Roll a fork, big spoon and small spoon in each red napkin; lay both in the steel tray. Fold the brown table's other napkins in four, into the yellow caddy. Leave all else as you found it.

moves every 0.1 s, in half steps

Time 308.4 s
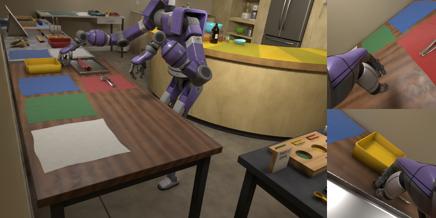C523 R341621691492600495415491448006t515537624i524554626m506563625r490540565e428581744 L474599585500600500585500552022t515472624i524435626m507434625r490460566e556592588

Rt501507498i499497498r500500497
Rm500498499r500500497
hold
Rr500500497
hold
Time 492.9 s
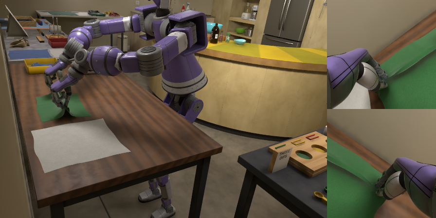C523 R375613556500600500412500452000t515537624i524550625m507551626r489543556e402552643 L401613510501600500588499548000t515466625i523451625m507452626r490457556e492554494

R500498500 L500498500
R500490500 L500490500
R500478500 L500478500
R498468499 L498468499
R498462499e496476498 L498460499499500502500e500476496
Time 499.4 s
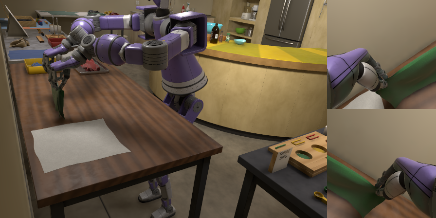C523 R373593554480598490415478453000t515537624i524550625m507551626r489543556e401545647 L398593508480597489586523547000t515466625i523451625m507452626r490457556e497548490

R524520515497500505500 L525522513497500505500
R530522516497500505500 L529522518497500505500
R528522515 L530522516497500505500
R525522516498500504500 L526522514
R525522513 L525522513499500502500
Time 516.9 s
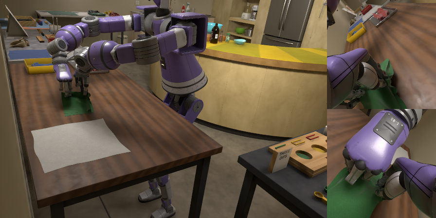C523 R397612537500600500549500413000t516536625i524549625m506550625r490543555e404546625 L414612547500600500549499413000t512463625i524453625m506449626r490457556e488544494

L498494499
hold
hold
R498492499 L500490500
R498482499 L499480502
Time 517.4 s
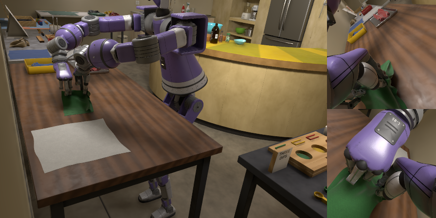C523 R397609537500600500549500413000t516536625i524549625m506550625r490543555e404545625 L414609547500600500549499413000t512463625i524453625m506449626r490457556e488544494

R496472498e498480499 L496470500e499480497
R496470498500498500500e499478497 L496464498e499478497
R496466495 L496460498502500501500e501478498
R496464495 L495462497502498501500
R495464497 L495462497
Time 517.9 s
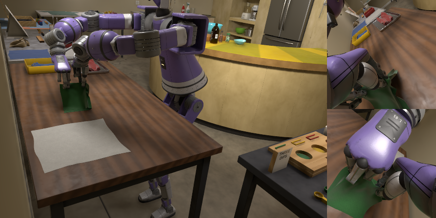C523 R396600536500600500550500413000t516536625i524549625m506550625r490543555e403540625 L413599546500600500550500413000t512463625i524453625m506449626r490457556e488538494

R495464497 L495462497
R493464496 L492462498
R493462496 L493462496
R493462496 L493462496
R491462495 L491462495
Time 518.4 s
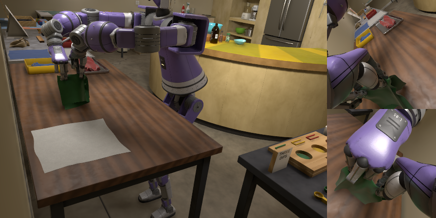C523 R394590536500600500550500413000t516536625i524549625m506550625r490543555e403536624 L411589545500600500550500413000t512463625i524453625m506449626r490457556e488534494

R493470496500498500500 L493472496
R496480498 L495482497
hold
R498498499
L500500500
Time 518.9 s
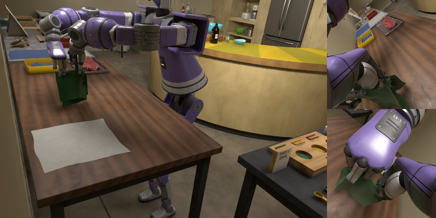C523 R393586535500600500550500414000t516536625i524549625m506550625r490543555e404534623 L410586545500600500550500413000t512463625i524453625m506449626r490457556e487533494

hold
hold
hold
hold
hold
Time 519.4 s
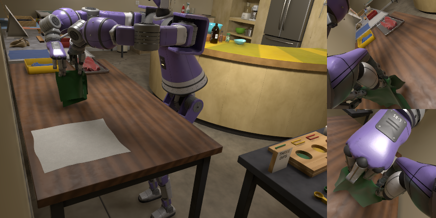C523 R393587535500600500550500414000t516536625i524549625m506550625r490543555e404534623 L410586545500600500550500413000t512463625i524453625m506449626r490457556e487533494

hold
hold
B500499500
B500496500
B500493500
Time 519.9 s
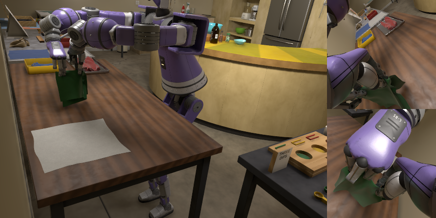C523 R393587535500600500550500414000t516536625i524549625m506550625r490543555e403534623 L410586545500600500550500413000t512463625i524453625m506449626r490457556e487533495

B500490501
B501487501
B501484501
R500500500 B501482501
B500479501
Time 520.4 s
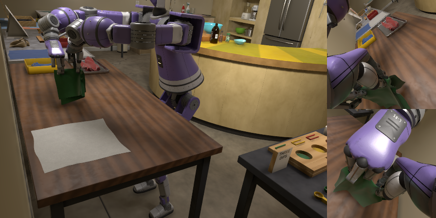C523 R389587542500600500551500414000t516536625i524549625m506550625r490543555e399534629 L405586552500600500550500413000t512463625i524453625m506449626r490457556e483533501

B500476501
B501475501
B501472501
B501470502
B501469502
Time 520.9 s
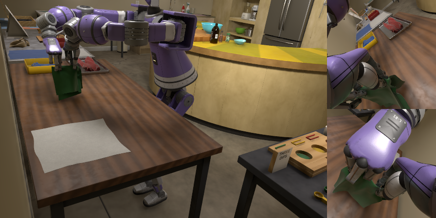C523 R381587554500600500551500414000t516536625i524549625m506550625r490543555e392534641 L398586564500600500550500414000t512463625i524453625m506449626r490457556e476533513

B501467502
B501465501
B501464502
B501463502
B501461502
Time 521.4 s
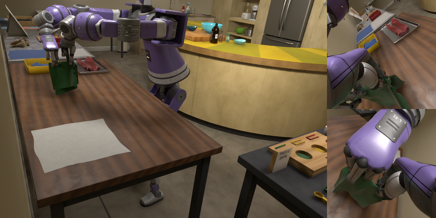C523 R371587570500600500552500414000t516536625i524549625m506550625r490543555e381534656 L388586580500600500551500414000t512463625i524453625m506449626r490457556e467533529

B501460502
B501460502
B501461502
B502461502
B502461502
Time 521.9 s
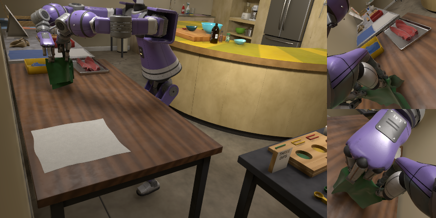C523 R360586587500600500552500415000t516536625i524549625m506550625r490543555e369534674 L376586597500600500552500414000t512463625i524453625m506449626r490457556e456533547

B501462502
B501462502
B501463502
B501464502
B501465501
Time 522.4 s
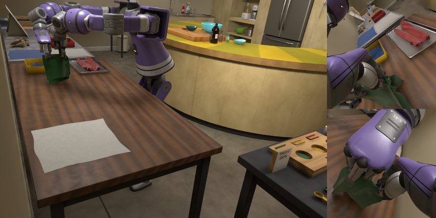C523 R349587603500600500553500415000t516536625i524549625m506550625r490543555e358534690 L366586614500600500552500415000t512463625i524453625m506449626r490457556e445533564

B501467501
B501469502
B501470502
B501472501
B501474501
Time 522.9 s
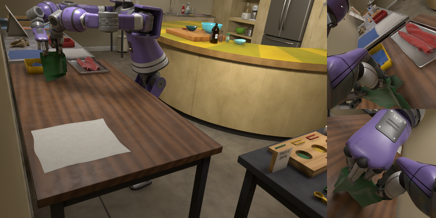C523 R340587616500600500553500415000t516536625i524549625m506550625r490543555e349534703 L357586627500600500553500415000t512463625i524453625m506449626r490457556e437533578

B500477501
B500480501
B501483501
B501485501
B500487501
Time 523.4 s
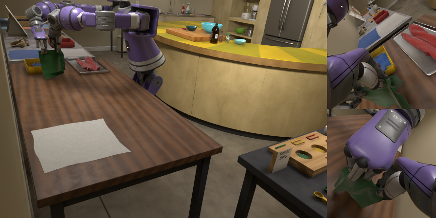C523 R335587624500600500554500416000t516536625i524549625m506550625r490543555e343534712 L352586634500600500553500415000t512463625i524453625m506449626r490457556e431533586

B500491501
B500494500
hold
hold
hold
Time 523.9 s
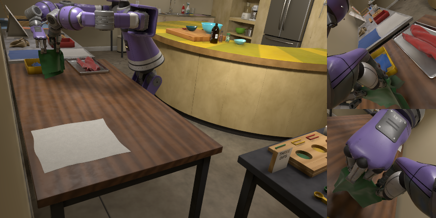C523 R334587626500600500554500416000t516536625i524549625m506550625r490543555e341534714 L351586636500600500553500415000t512463625i524453625m506449626r490457556e430533589

hold
hold
hold
hold
hold
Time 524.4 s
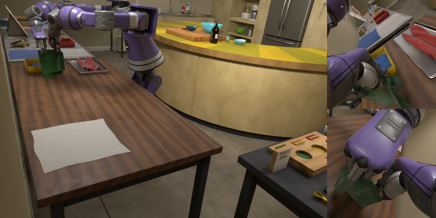C523 R334587626500600500554500416000t516536625i524549625m506550625r490543555e341534714 L351586636500600500553500415000t512463625i524453625m506449626r490457556e430533589

hold
hold
hold
hold
hold
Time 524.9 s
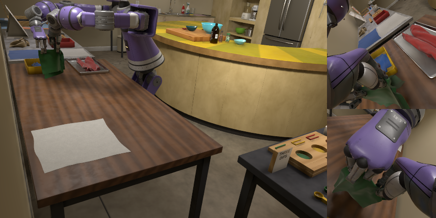C523 R334587626500600500554500416000t516536625i524549625m506550625r490543555e341534714 L351586636500600500553500415000t512463625i524453625m506449626r490457556e430533589

R494488503 L494488503
R488474509 L488478509
R480464516499502502500 L483470516499502502500
R477464522 L478468520
R473468524497502501500 L474470522497500501500
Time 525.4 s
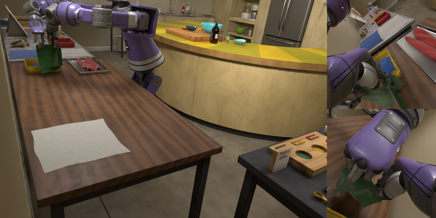C523 R330579630499600500553500415000t516536625i524549625m506550625r490543555e340531716 L346579640499600500552500415000t512463625i524453625m506449626r490457556e426530591

R472480526497502501500 L472480526497500501500
R471488532497502501500 L471488532496500500500
R469492536496500500500 L469494536496500500500e461484531
R467494541496500500500 L468494539496500500500
R467496541496500498500e495500531 L467496541496500500500
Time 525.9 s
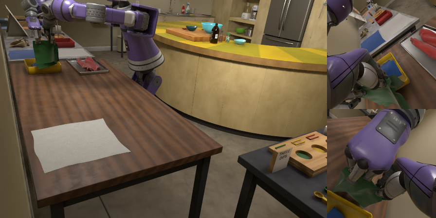C523 R322576639499600496552497415000t516536625i524549625m506550625r490543555e339531724 L338576649500600496552497415000t512463625i524453625m506449626r490457556e417527598

R469500540495500497500e495502534 L469500540494500499500
R471506537492500498500 L471506537492500498500
R473518533492500498500 L474518536492500498500
R477534531492500498500 L478532532492500498500
R482542525490500497500 L483542523490500497500
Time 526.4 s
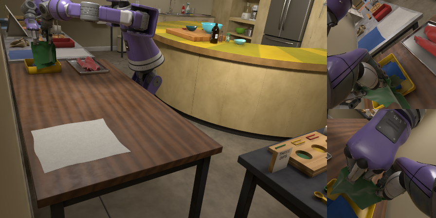C523 R314581648501599488552490415000t516536625i524549625m506550625r490543555e337535733 L331581658502599489552489415000t512463625i524453625m506449626r490457556e407526608

R490544515491500495500 L490544515490500497500
R494536506493500496500 L495536509492500498500
R498524504 L496522503e493500510
R500512500 L500512500
hold
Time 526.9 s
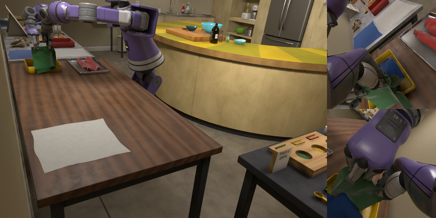C523 R313588649503599484552485416000t516536625i524549625m506550625r490543555e337541736 L330588659504599484552485416000t512463625i524453625m506449626r490457556e404528612

hold
hold
hold
hold
hold
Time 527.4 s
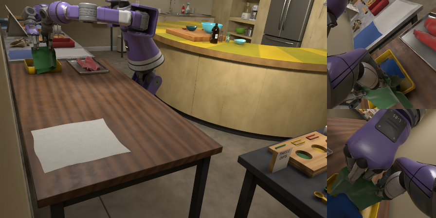C523 R313588649503599484552485416000t516536625i524549625m506550625r490543555e337541735 L330588659503599484552485416000t512463625i524453625m506449626r490457556e404528612

hold
hold
hold
hold
R498506504498500499500 L498504504498500499500
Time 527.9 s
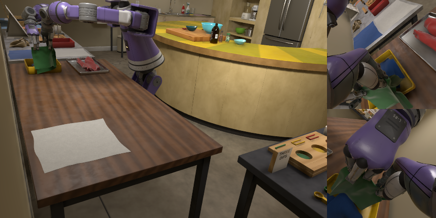C523 R313588649503599484552485416000t516536625i524549625m506550625r490543555e337541735 L330588659504599484552485416000t512463625i524453625m506449626r490457556e404528612

R496512507 L496510507
R493516512498500499500 L494518511498500499500
R493518512498500499500 L492520514498500499500
R492520514498500499500e501506507 L491520513498500499500
R490520515498500499500e501504507 L491520513498500499500
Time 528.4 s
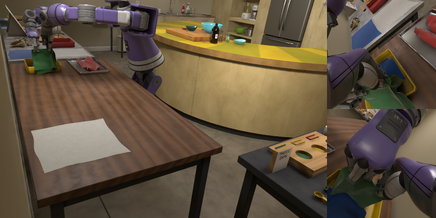C523 R312593652504598482552483416000t516536625i524549625m506550625r490543555e337543737 L328593662505598483552483416000t512463625i524453625m506449626r490457556e401530616

R490518515498500499500 L491518516
R491518516498500499500 L491518516497500501500
R491516518496502500500 L491516518496500500500
R490518519 L491516518
R489516517498500499500 L490516519497502501500
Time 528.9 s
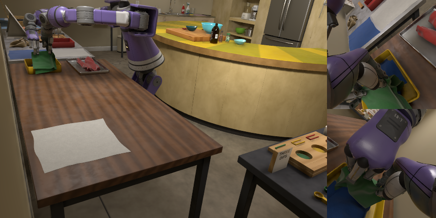C523 R309597657505598480551480416000t516536625i524549625m506550625r490543555e338546740 L326597667505598480551480417000t512463625i524453625m506449626r490457556e398533621

R489516517498500499500 L489516517
R491516518 L489516517498500499500
R490516519497500501500 L489516517498500499500e488522523
R489516517 L490516519498500499500e490526522
R489518517498500499500 L491516518497500501500e490522522
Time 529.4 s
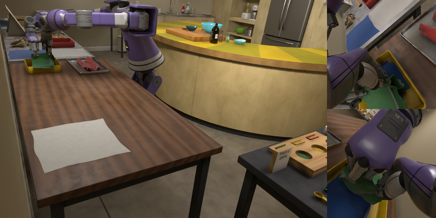C523 R306602661505597478551479417000t516536625i524549625m506550625r490543555e338549742 L323602671506597478551479417000t512463625i524453625m506449626r490457556e395538627

R490516515 L489516517497500501500e491518525
R491518516498500499500 L489518517498500499500e490520527
R491516516498500499500 L491518518498500499500e490520527
R489516517498500499500 L491514518498500499500e492518528
R489516517498500499500 L491514516498500499500e494518528
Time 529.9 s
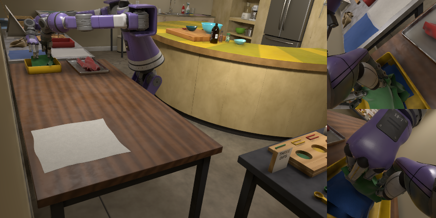C523 R303606666506597476551477417000t516536625i524549625m506550625r490543555e339551742 L320606676507597477551477417000t512463625i524453625m506449626r490457556e393543634

R491520516499500497500 L491518516498500499500e491518529
R491516516498500499500 L489518517498500499500
R491518516498500499500 L490518515
R489516517 L491518516497500501500
R491518516498500499500 L491518516
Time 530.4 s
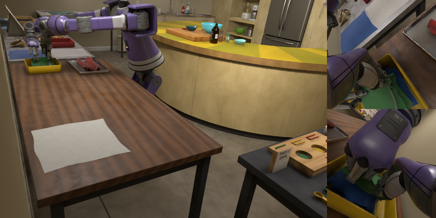C523 R301611670507597475550475417000t516536625i524549625m506550625r490543555e339554742 L317611680507597475550475417000t512463625i524453625m506449626r490457556e391547642

R492514511 L492514511498500499500
R496510507 L495510509
R499504502
hold
hold
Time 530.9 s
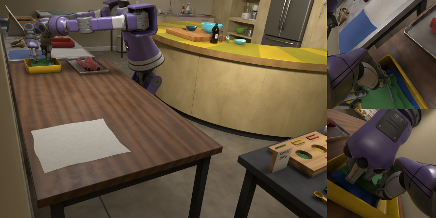C523 R300613671507596474550474418000t516536625i524549625m506550625r490543555e339556741 L317613682508596475550474418000t512463625i524453625m506449626r490457556e390548647

hold
R499498502 L498498499
Rt500508497i500499499m500501499r500499502 L498496499t504490497i499499500m500501498r500500502
R500496500t499498499i501510501m500510500r500499505 L500494500t503502499i500489502m500491500r500502506
R500496500t499491500i501514500m500515500r500496507 Lt503510499i501482501m500486499r500501507
R500496500t499488501i500515501m500516501r500497507 L500496500t502512499i501481500m500485500r500500507
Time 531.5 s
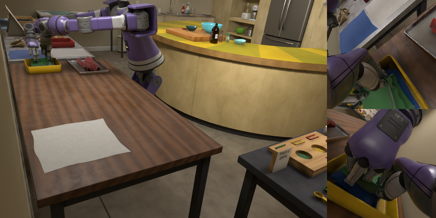C523 R300612671507596474550474418008t515535624i524557626m506558625r490541560e339555742 L316612681508596475550474418007t515465624i524445627m506442625r490459561e390548647

R500496500i499511500m500509501r500499506 Lt500509500r500501505
Rt500497500 Li500494499
Ri500502499
hold
hold
hold
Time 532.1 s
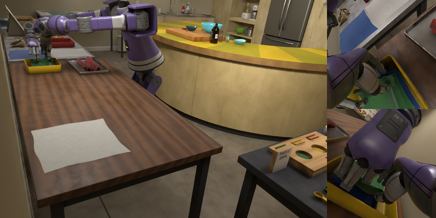C523 R300611671507596474550474417026t515527624i524567625m506567626r490540566e339555742 L316612681508596475550474418027t515474624i524433625m506432625r490460566e390548647

R498500504 L498496504
R495498509 L496492507
R493496512 L494488511
R491494513 L493486512
R490494515 L493484512
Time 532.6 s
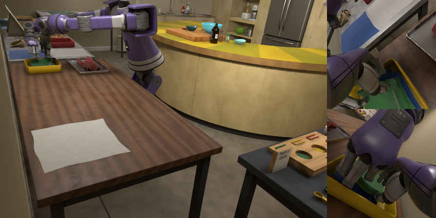C523 R298610674507596474550474417026t515527624i524567625m506567626r490540566e339555742 L315609684508596475550474417027t515474624i524433625m506432625r490460566e390547650

R492494514 L493486512
R493492512 L494484508
R495490509502500501500 L496484507501500503500
R494486506504500502500 L496482507503500504500
R495482504504500502500 L497482505504500502500
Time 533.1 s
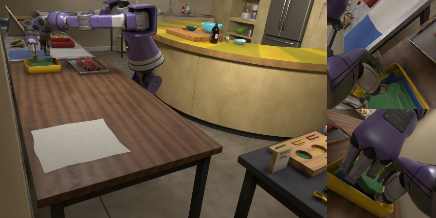C523 R296607677506597476551476417026t515527624i524567625m506567626r490540566e339553743 L314604686506597476551476417027t515474624i524433625m506432625r490460566e389544652

R498484504504500502500 L499484506
R498490504 L500490504502500501500
R497494501
hold
hold
hold
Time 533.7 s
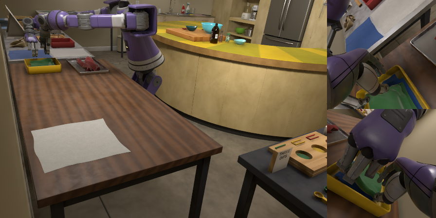C523 R296606677506597477551477417026t515527624i524567625m506567626r490540566e339552744 L314603687506597477551477417027t515474624i524433625m506432625r490460566e389544652

R503476495505502503500t500497500i500502500m500503500e496476512 L507482490505496503500t500503500i500497500m500497500
R506452489510506503500t500492500i500508500m500508500 L518464480510492503500t500508500i500492500m500492500
R509444482512512502500t500492500 L528456465512488504500t500507500
R511454479512516502500 L532462458513484505500
R512468477508520502500 L535474448510478503500e534478403
